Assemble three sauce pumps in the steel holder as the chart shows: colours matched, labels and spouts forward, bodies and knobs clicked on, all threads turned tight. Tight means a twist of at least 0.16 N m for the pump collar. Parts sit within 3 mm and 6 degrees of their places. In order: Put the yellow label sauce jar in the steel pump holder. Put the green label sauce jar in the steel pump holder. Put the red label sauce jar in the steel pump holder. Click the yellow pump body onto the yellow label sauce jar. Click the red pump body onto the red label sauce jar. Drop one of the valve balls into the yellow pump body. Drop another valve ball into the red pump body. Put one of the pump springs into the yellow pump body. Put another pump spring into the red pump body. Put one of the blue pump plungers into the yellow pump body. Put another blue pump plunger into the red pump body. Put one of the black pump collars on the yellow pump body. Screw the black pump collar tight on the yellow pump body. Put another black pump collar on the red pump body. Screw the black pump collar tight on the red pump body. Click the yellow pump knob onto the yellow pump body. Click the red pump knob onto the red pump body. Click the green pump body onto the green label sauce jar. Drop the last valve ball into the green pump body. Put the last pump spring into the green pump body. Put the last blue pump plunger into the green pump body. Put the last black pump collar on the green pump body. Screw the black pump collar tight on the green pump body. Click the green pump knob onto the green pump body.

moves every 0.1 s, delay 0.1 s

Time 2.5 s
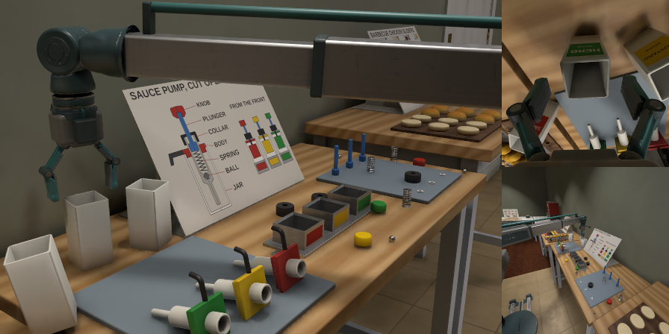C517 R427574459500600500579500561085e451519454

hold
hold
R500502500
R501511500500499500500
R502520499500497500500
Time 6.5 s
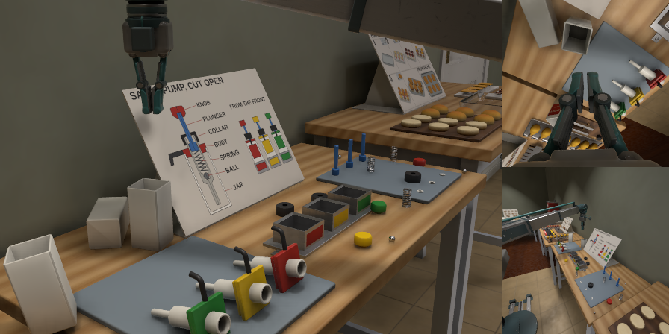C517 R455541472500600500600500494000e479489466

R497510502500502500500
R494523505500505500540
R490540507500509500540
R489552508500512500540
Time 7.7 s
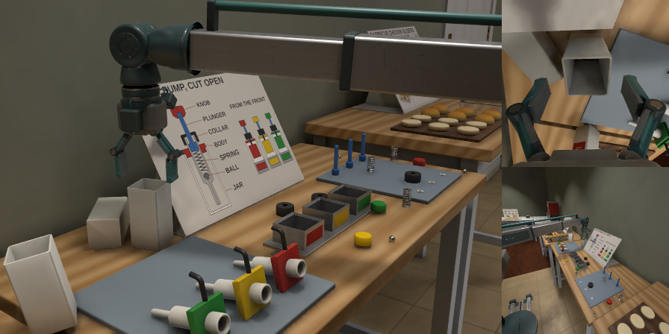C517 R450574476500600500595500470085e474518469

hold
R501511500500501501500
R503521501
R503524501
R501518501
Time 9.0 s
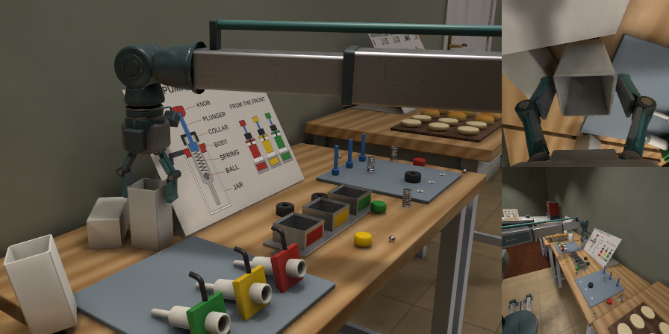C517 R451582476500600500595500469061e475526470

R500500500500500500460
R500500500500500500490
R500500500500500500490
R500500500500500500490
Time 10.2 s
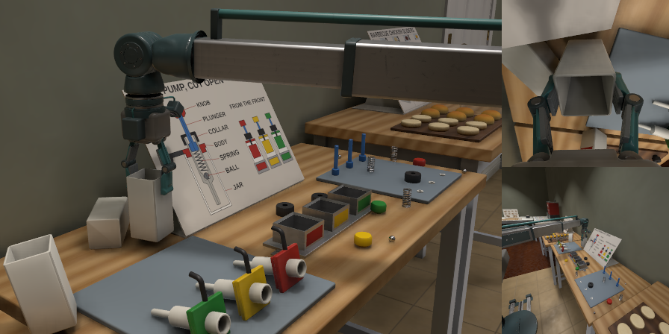C517 R452573476499600500588501453057e476517469

R528449483500548500500
R536455482500551499500
R542465484500551499500
R546472488500551499500
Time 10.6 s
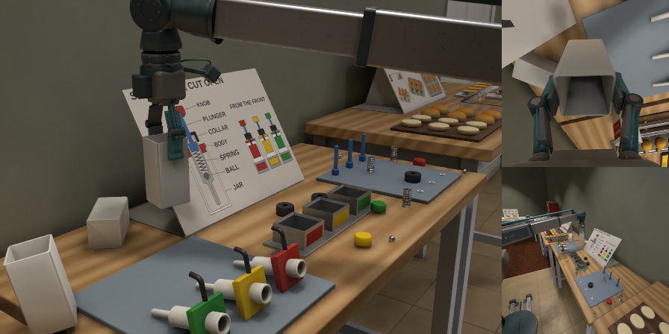C517 R464556470500600500546501411057e488503463

R549479493500551500500
R551484499500552500500
R551489505500552500500
R550493510500551500500
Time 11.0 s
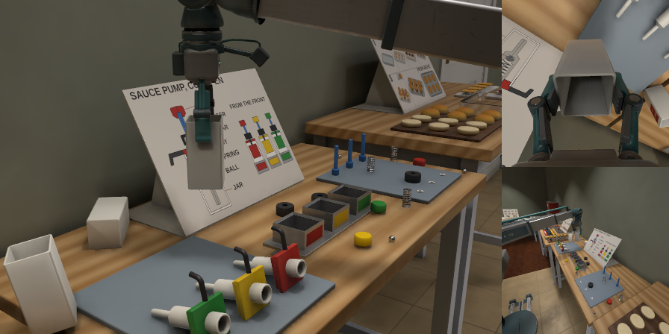C517 R482550469500600501483501401057e505497462

R549496514500551500500
R548499518500551500500
R547502522500551500500
R547504524500551500500
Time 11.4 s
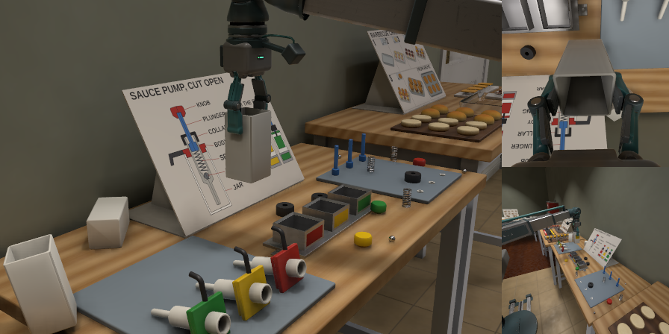C517 R499549475500600501428500431057e522497466

R547507525500551500500
R546509527500551500500
R546513529500551499500
R545517530500551499500
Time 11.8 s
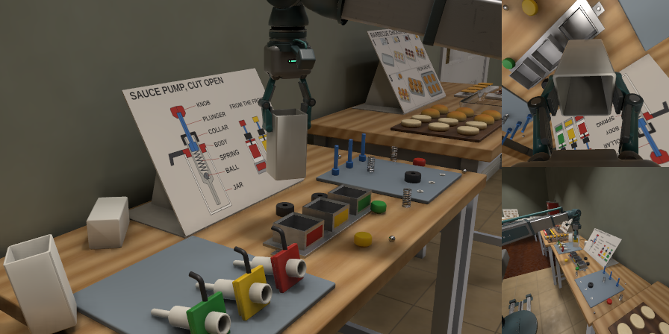C517 R515552485500600500401500487057e538500474

R544525531501551499500
R541532529501550500500
R531536522501542500500
R519534513501532500500
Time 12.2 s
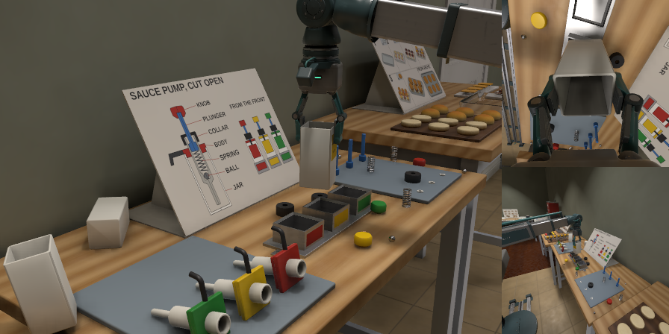C517 R530563495501600500411500546057e551509483

R508523505501519500500
hold
R501502500500502500500
hold
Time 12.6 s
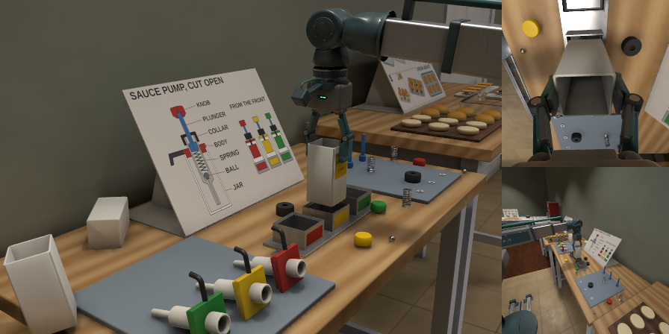C517 R532569497501600501420500560057e553515483

hold
R500503500
R500508500500499500500
R500515500
R500521500
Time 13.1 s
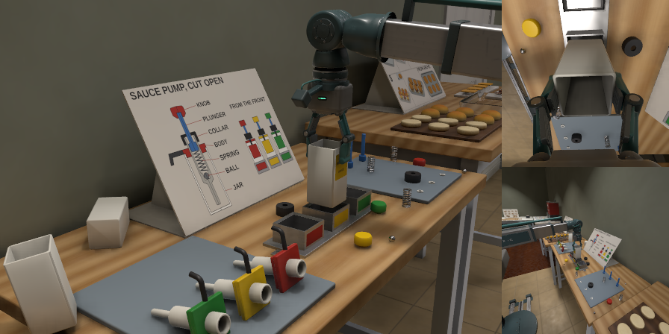C517 R532571497501600501420500560057e553517483

R500523500
R500521500
R500516500
R501510500
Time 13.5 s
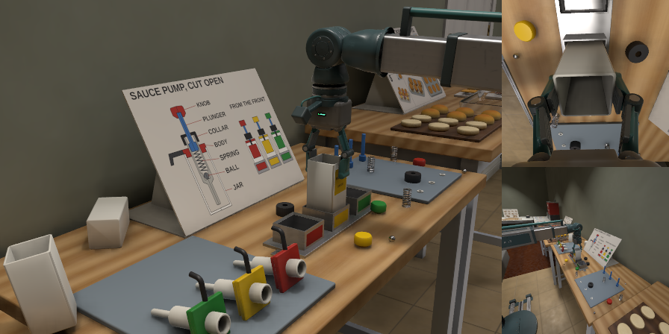C517 R532579497501600500420500559057e553523483

hold
R500502501
hold
hold
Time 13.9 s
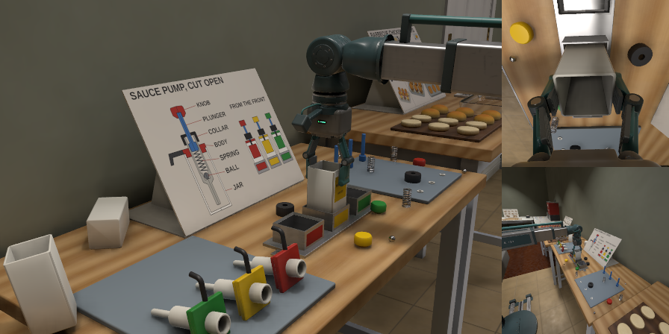C517 R532580497501600500420500559057e553524484

hold
R501500500500500499518
hold
hold
hold
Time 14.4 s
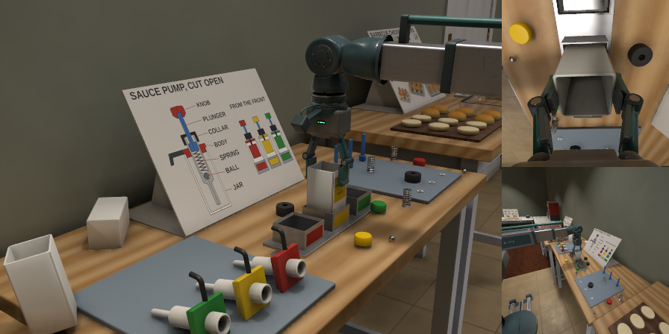C517 R532581497501600500420501560061e553524484

hold
hold
hold
hold
R499485500
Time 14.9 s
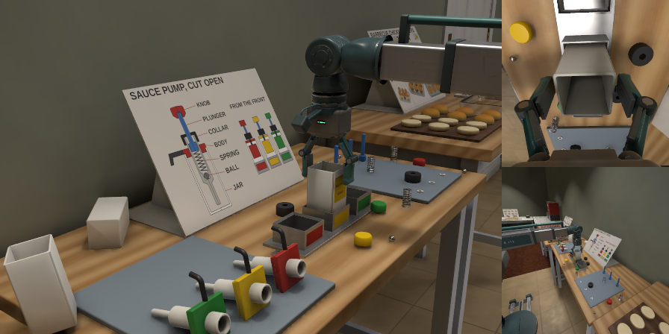C517 R532580497502600500420501559075e553524484

R498468499
R493451497500498501500
R485444493500495501500
R468449486500492500500
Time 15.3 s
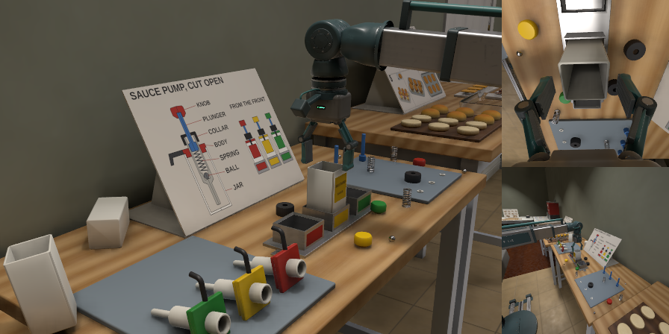C517 R531569496501600500419501558075e551512483

R451460479500490500505
R437474476500488500500
R431485476500487500500
R428493479499487500500
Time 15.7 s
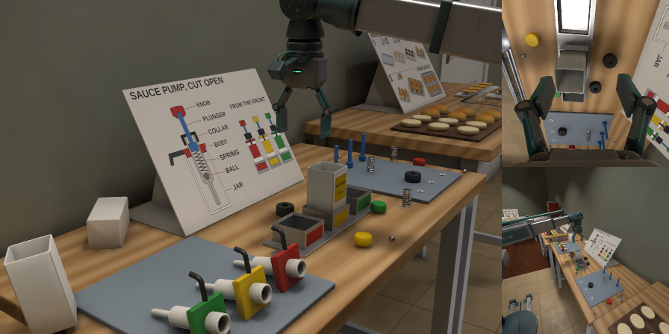C517 R513555489501600501412500548078e532502477

R427499482499487500500
R426505486499486500500
R426509489500486501500
R426512493500486501500
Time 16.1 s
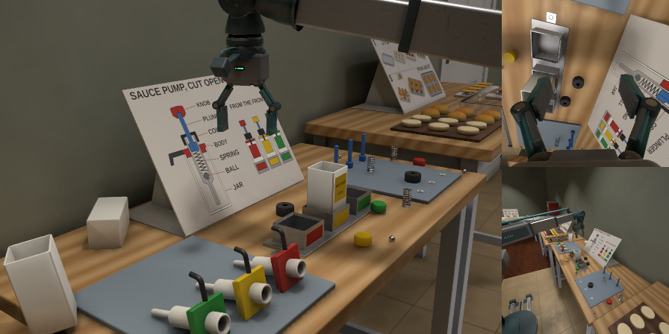C517 R487555483501600500405501532080e506502473

R427515497500486501500
R427518501500486501500
R429522503500486501500
R430527505500487501500
